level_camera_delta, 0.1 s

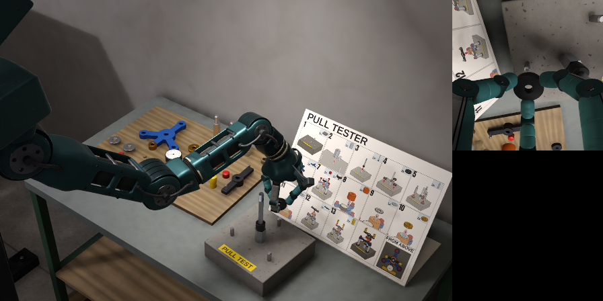R 123 1129 1265, -1 100 0, -99 -1 -16, 31, tips 0 -23 152, 21 12 152, -21 12 152. Base. Camera 1271, -1 61 79, 100 1 0

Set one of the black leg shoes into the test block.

R501516500501500500485t500512495i484491493m516491493 B500500500
